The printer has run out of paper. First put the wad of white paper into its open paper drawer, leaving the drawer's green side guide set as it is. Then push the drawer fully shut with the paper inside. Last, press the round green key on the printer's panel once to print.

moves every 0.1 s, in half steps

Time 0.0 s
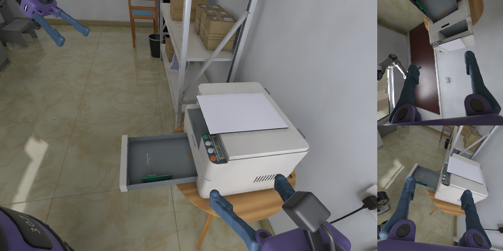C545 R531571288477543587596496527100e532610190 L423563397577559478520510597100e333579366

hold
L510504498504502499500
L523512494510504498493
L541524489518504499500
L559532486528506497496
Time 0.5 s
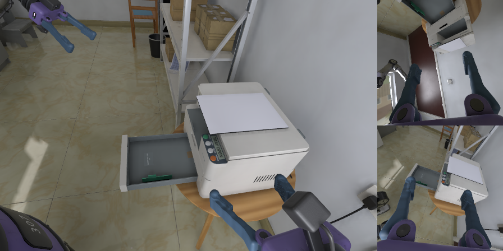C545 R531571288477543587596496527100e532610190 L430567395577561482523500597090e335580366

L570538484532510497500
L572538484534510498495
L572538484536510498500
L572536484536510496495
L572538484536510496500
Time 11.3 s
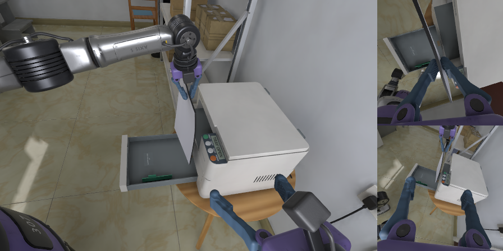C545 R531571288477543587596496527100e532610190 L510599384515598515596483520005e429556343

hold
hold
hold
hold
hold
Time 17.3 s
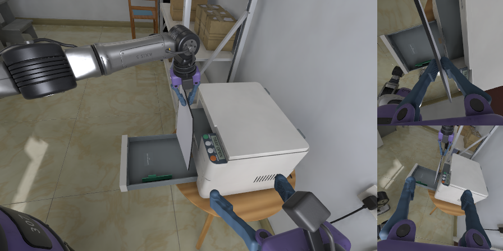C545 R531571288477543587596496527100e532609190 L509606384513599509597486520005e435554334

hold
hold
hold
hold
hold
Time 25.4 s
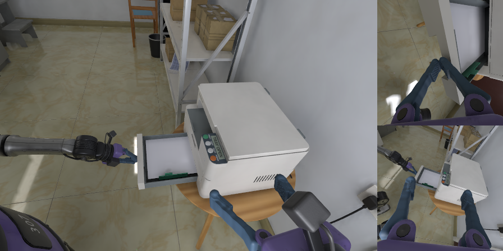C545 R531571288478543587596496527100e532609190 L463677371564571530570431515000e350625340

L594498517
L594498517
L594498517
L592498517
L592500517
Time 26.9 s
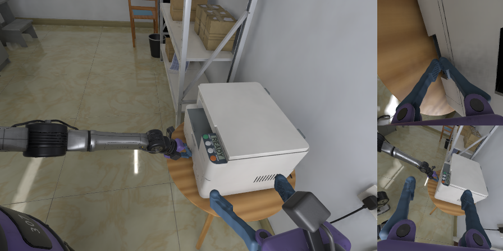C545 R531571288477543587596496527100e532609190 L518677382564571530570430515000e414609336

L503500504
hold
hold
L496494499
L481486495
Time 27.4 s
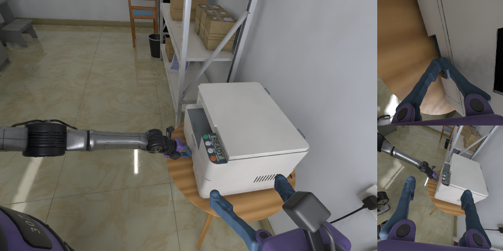C545 R532571288477543587596496527100e532609190 L518676381564571530570430515000e413610336

L463470486500500502500
L450452478
L461430474499500504500
L484414474495502509500
L502404473494502511500
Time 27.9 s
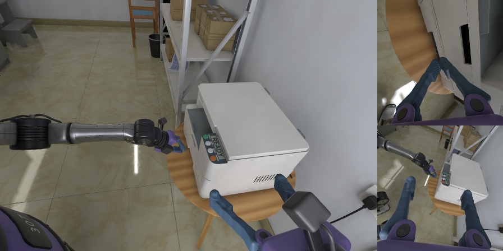C545 R531571288477543587596496527100e532609190 L510658375561574529573434515000e397614345

L506402475494502511500
L508400476494502511500
L508400476494502511500
L508400476496502511500
L508400476496502511500e538454510
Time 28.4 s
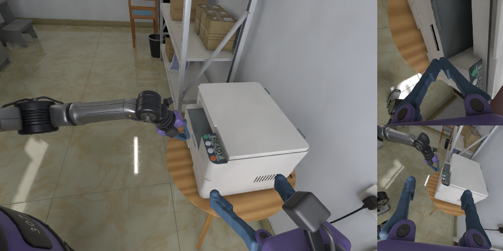C545 R531571288477543587596496527100e532609190 L512630368554581524580442517000e403603351

L514402475494502511500e545450503
L520406476494502511500e551442500
L538428482e557444489
L559458486499500504500
L567490491
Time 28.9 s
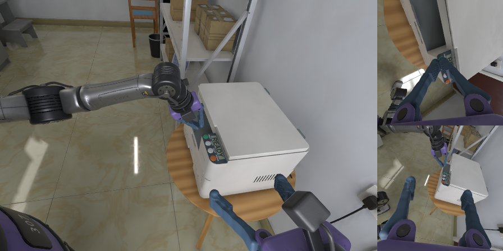C545 R531571288478543587596496527100e532609190 L520612364548585520584448518000e417589349

L560514496e548458472
L538530500500500500500e527474481
L516536501e510500488
L504536501
L500528502
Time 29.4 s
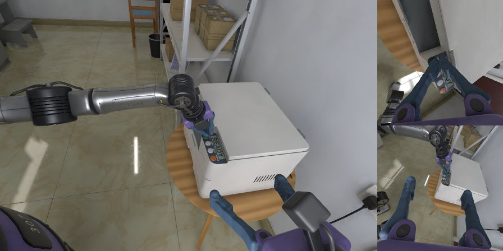C545 R531571288477543587596496527100e532609190 L530620363548586520584449518000e425584343

L500522500
L500518500
L500514500
hold
hold
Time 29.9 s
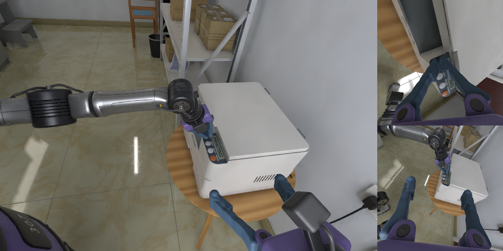C545 R531571288477543587596496527100e532609190 L530622363548585520584448518000e424586343

L500490500
L496470501500500500516
L483446497
L466434489500500500540
L442440481500500500540
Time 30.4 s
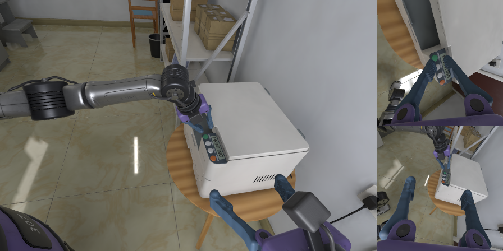C545 R531571288477543587596496527100e532609190 L524610361548585521584448518032e421584347

L423450476498500502540e448518541
L417456475498500502540e447522535
L421460476500500500540
L440470481500500500520
L462482488498500502500
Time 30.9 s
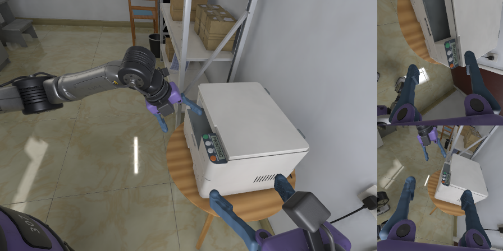C545 R531571288477543587596496527100e532609190 L505600355549585521583448517100e408588357

L481492493
hold
hold
hold
hold
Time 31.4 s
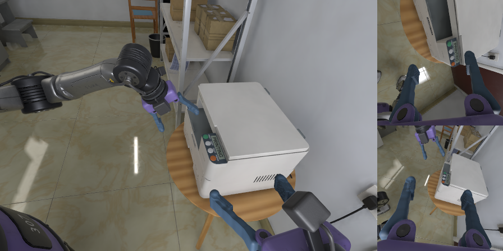C545 R531571288477543587596496527100e532609190 L503599355548585520584449518100e406588357

hold
hold
hold
hold
hold
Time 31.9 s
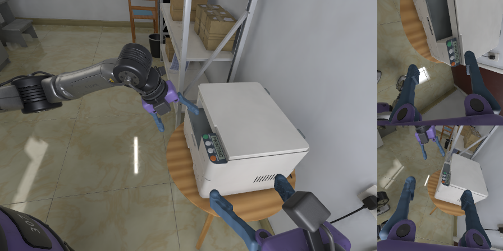C545 R531571288477543587596496527100e532609190 L503599355548585520584449518100e407588357

done
